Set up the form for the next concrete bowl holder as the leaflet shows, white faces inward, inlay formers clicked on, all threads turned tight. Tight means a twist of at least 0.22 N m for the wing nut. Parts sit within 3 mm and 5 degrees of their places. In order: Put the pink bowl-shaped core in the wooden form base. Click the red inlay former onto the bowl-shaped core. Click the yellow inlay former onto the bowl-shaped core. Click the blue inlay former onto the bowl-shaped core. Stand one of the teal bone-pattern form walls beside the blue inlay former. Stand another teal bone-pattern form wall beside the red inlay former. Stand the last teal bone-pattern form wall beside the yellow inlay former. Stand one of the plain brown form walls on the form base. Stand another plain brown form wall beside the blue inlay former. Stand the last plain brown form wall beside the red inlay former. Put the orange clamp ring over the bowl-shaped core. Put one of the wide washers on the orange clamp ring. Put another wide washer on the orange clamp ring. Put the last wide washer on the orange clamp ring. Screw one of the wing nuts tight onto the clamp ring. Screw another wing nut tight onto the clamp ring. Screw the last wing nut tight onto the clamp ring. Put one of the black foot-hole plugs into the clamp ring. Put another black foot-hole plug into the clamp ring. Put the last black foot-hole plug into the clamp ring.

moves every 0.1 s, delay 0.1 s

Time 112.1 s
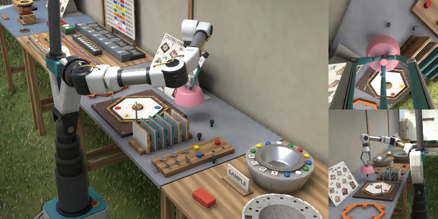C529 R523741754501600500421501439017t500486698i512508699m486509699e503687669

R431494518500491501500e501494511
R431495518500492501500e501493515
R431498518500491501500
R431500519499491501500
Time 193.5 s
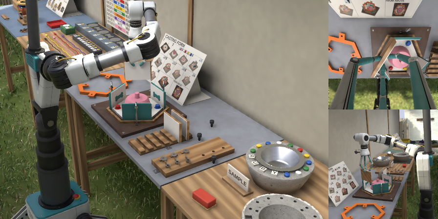C529 R460732803500600500501500400021t500488700i518508699m483508700e474676717

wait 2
R499505502502500501500
R499513503503500502500
R499527502
R499537501
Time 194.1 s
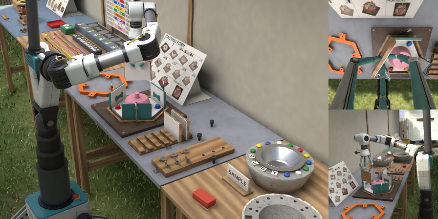C529 R460734804499600501501501400021t500488700i518508699m483508700e475677716

R498544500
R498545499
R498542497
R499537496
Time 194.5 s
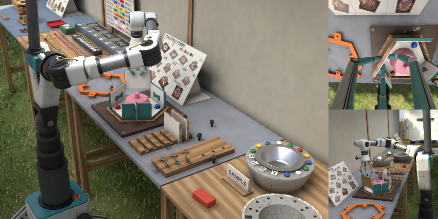C529 R460747804498600502501502400021t500488700i518508699m483508700e477684715

R499530496
R499523498
R498517499
R498512500
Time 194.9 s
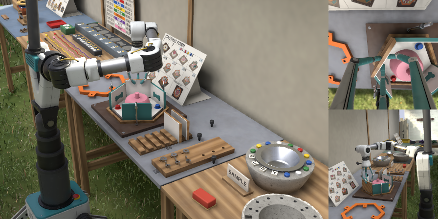C529 R460758802498600502501502400021t500488700i518508699m483508700e478690714

R498507500
hold
hold
hold
